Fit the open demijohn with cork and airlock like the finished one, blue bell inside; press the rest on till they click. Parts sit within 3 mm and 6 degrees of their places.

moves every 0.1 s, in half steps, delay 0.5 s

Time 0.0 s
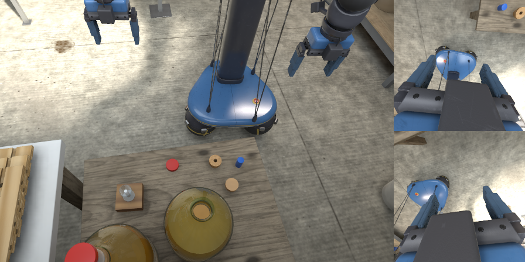C560 R451623393500600500400500495094e496590454 L585628375500600500400500495094e611586448

hold
B501499500
B505498499
R500500500 B509496498
B514494497
B518492497
B522491496
B525489496
B528487495
B530486494
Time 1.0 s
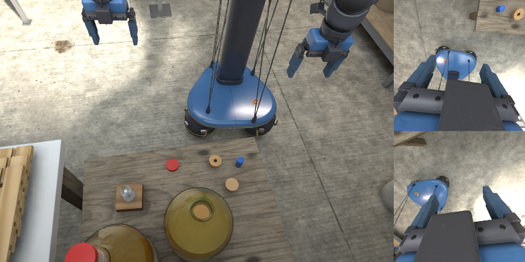C560 R450623392500600500400500496094e495590453 L583628372500600500400500495094e610586446

B532486494
B534486494
B535485494
B534485494
B534485494
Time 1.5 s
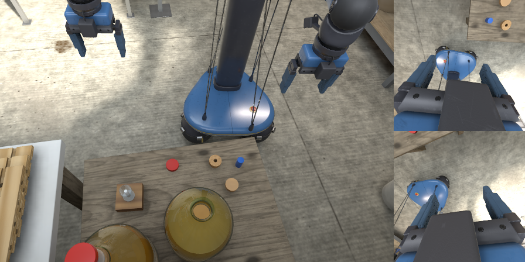C560 R442623379500600500400500497094e489590441 L575628358500600500400500497094e604586433

B533485494
B532486494
B529487494
L501498502 B526488495
B523490496
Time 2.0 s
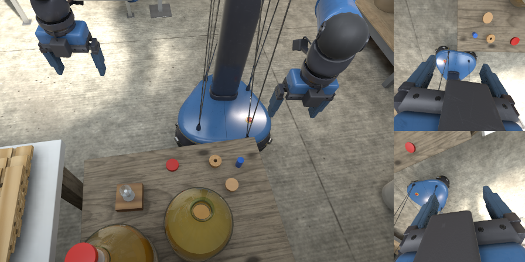C560 R432623363500600500400500500094e480590424 L564628338500600500400500499094e595586413

B520491496
B517493497
B512495498
B507497499
hold
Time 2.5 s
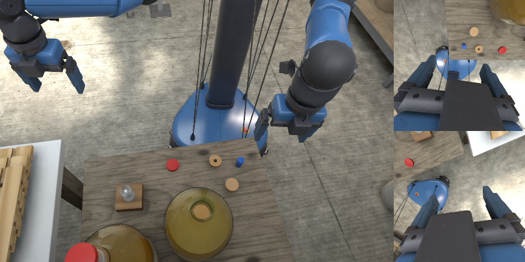C560 R422623349500600500400500502094e472590408 L554628321500600500400500501094e586586395

hold
hold
hold
hold
hold
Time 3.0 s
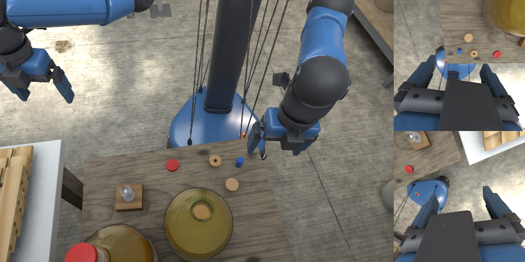C560 R418623343500600500400500503094e468590401 L550628314500600500400500502094e582586386

R514510498500498500472 L513500494
R532518498497498499500 L531500490500502500500
R556528498495496498500 L554500483500504500500
R578538496493494499500 L573502476500506500500
R586544495491494500500 L584502471500508500500
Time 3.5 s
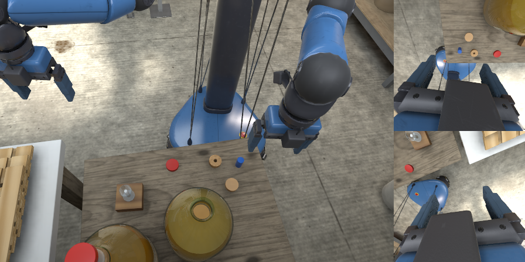C560 R418623344500600500400500503094e468590401 L550628315500600500400500502094e582586387

R588546494490492498500 L586502470500508500500
R587548492490492498500 L581502470500508500500
R587550492488492499500 L573502472499508498500
R588548494488490497500 L557500480
R588548494488490497500 L539500488500502500500
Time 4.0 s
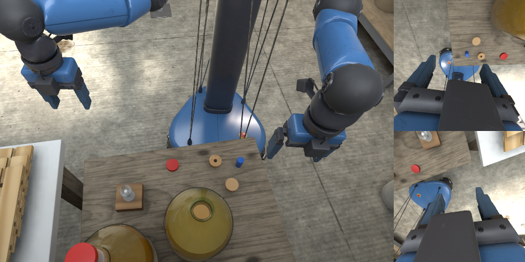C560 R432631342501600496400501499066e475593406 L563629310500600500400500506094e586586385

R586546495488490497500 L519500493
R589546495488490497500
R588548494488490497500
R587548492488490497500
R588548494488488497500
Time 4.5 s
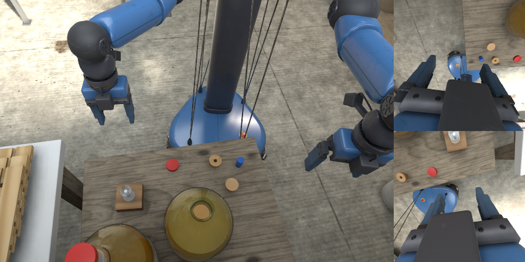C560 R457644340503599486400502490066e487597420 L583629303500600500401500512094e593585381

R590548493488488497500
R590548493488490497500
R587546492488490497500
R587546492490490498500
R588546494490492498500
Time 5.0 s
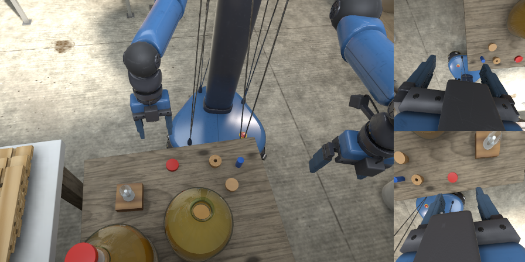C560 R481658338507597475402502480066e492598431 L584629303500600500401500512094e594585380

R590546493489492496500
R589546491489492496500
R582544492492492497500
R573540494495494498500
R548534495496496500500
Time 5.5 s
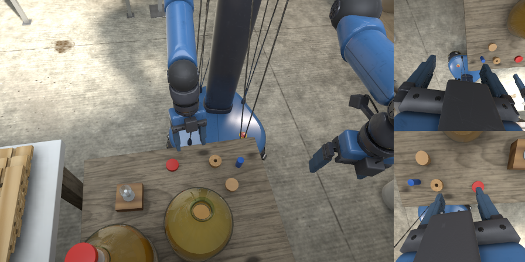C560 R506671336511593466404501471066e491598434 L584629303500600500401500512094e594585381

R523528498497498499500
R508516498
hold
hold
hold
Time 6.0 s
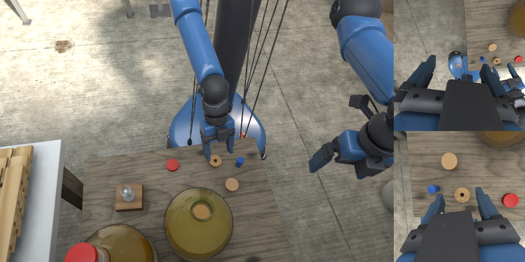C560 R528683335515590460406500465066e492598427 L584629303500600500401500512094e594585381

hold
R493514499
R486528498
R484536499
R487540500500498500500
R491536500
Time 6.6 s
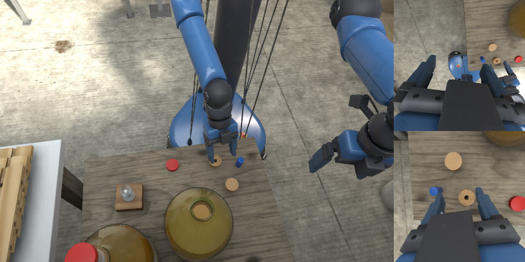C560 R530686334515590459406500465066e494597424 L584629303500600500401500512094e594585381

R498526501
R501512502
L501498502
hold
hold
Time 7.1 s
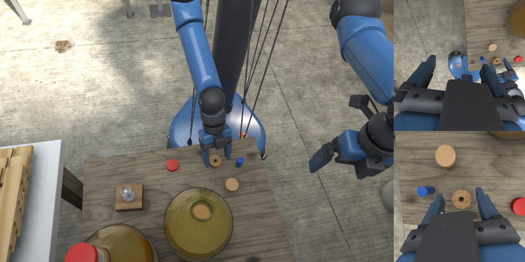C560 R526695334516590459407500464066e495597421 L584629303500600500401500512094e594585381

R500500500500500500460
R500500500500500500460
R500500500500500500460
L500500500
hold
R500498500500500500460
R500498500500500500460
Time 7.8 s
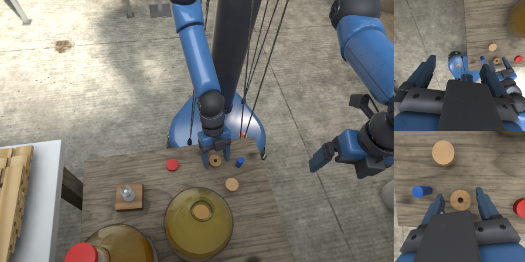C560 R526698334516590459407500464066e495597418 L584629303500600500401500512094e594585381

R500500500500500500490
R500500500500500500490
R500500500500500500490
hold
hold
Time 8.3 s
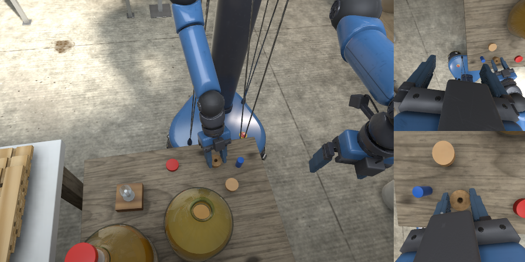C560 R526698334516590459407500464041e495597418 L584629303500600500401500512094e594585381

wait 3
R500482500
R499460498
R497438488500502500500
R493420477500504500500
R490412465500504500500
R487410459500504500500
R487408455499504498500
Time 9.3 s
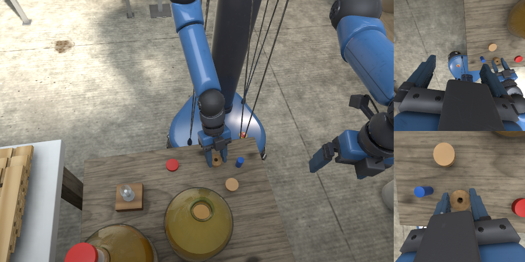C560 R526695334516590460407500464041e495597419 L584629303500600500401500512094e594585381

R487410455499504498500
R488410457499504498500
R488410457500506500500
R488408457500506500500
R489408459500506500500
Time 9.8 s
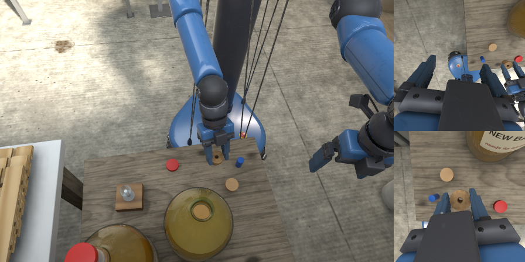C560 R524672326515590459406500467041e493597424 L584629303500600500401500512094e594585381

R488410457500506500500
R488410457500508500500
R488410457500508500500
R487410455501508502500
R487414449501508502500
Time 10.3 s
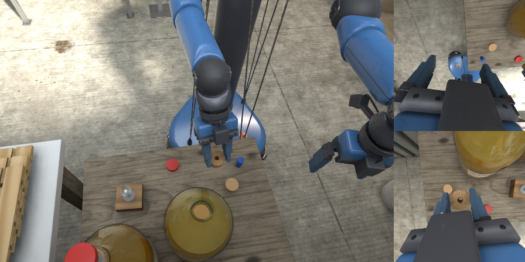C560 R520647314514590458404501471041e494597417 L584629303500600500401500512094e594585381

R484420443501506502500
R481430432501506502500
R476444423501506502500
R476468421500506500500
R477488424
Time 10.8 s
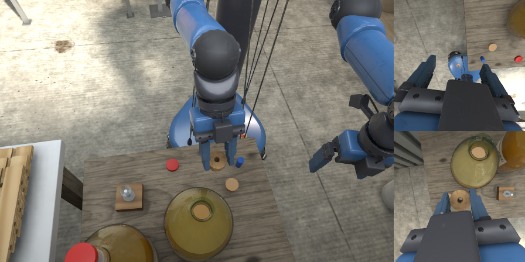C560 R517621301510590457402501478041e497594403 L584629303500600500401500512094e594585381

R484504448498502501500
R491514476
R497512495
hold
hold
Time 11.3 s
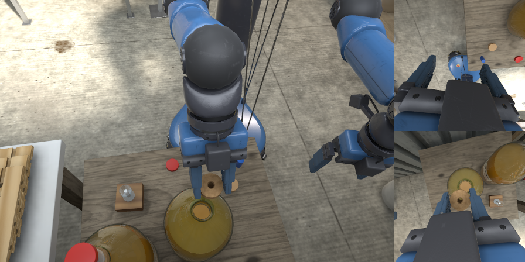C560 R511607281507590458401500484041e498584382 L584629303500600500401500512094e594585381

hold
R499512503
R497524508
R497530508
R500530504
